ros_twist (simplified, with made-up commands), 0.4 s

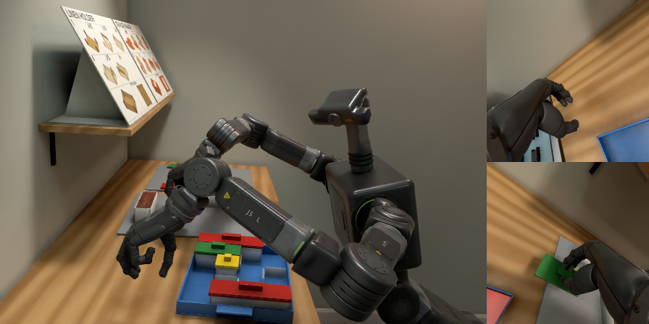R 580 23 952, 0 -1 -100, 99 -16 0, 11, tips 15 34 124, 24 59 126, 7 60 125, -10 43 56, -22 42 51. L 602 386 950, -1 0 -100, -100 0 1, 35, tips 15 -22 125, 24 -72 125, 6 -72 125, -10 -40 66, -21 -39 59. Base. Camera 475 1121 1365, -5 -97 -25, -100 3 7

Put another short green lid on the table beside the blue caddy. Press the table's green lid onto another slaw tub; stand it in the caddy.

right_twist: {linear: {x: 0.041, y: 0.186, z: -0.096}, angular: {x: 0.00, y: 0.00, z: 0.23}}
right_gripper: {position: 0.000}
right_thumb: {thumb_x: 0.000, thumb_y: 0.000, thumb_z: 0.000}
right_index: {index_x: 0.000, index_y: 0.000, index_z: 0.000}
right_middle: {middle_x: 0.000, middle_y: 0.000, middle_z: 0.000}
right_ring: {ring_x: 0.000, ring_y: 0.000, ring_z: 0.000}
right_little: {little_x: 0.000, little_y: 0.000, little_z: 0.000}
left_twist: {linear: {x: 0.000, y: 0.001, z: 0.000}, angular: {x: 0.00, y: 0.00, z: 0.00}}
left_gripper: {position: 0.035}
left_thumb: {thumb_x: 0.000, thumb_y: 0.000, thumb_z: 0.000}
left_index: {index_x: 0.000, index_y: 0.000, index_z: 0.000}
left_middle: {middle_x: 0.000, middle_y: 0.000, middle_z: 0.000}
left_ring: {ring_x: 0.000, ring_y: 0.000, ring_z: 0.000}
left_little: {little_x: 0.000, little_y: 0.000, little_z: 0.000}
cmd_vel: {linear: {x: 0.000, y: 0.000}, angular: {z: 0.000}}
